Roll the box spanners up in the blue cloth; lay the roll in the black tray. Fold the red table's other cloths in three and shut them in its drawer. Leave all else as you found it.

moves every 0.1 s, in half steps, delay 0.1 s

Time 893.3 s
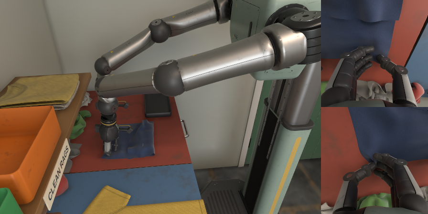C533 R439672479500600497502497400000t500495641i523506644m500511645r477503643e501567509 L446672436488599503499503400007t500513645i523490645m500488647r477489646e510569397

hold
hold
L502496499
L502492499t500502500i500497501m500499500r500498501
L502490499t500504500i500496501m500497500r500496501
L502490499t500502500i500498500m500498500r500498500
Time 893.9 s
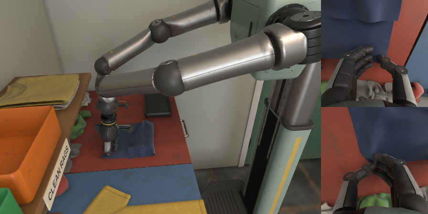C533 R439672479500600497502497400000t500495641i523504643m500511645r477503643e501567508 L446672435488599503499503400008t500513645i523488646m500488647r477488646e510569396

Rr500499500 L502492499t500505500i500496500m500496500r500496500
L501492497t500501500i500499500m500499500r500499500
Lt500504500i500495500m500496500r500495500
Lt500505500i500495500m500495500r500495500
hold
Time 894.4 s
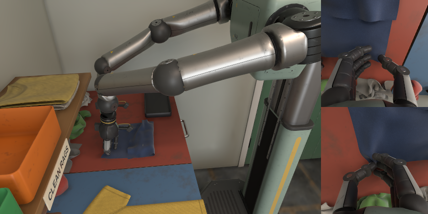C533 R439672479500600497502497400000t500495641i523504643m500511645r477502643e501567508 L446670435488599503499503400015t500517645i523484646m500485647r477484647e510568395

hold
hold
Lt500501500i500499500m500499500r500499500
L504500499t500502500i500498500m500498500r500498500
L503502497
L501504497t500502500i500498500m500498500r500498500
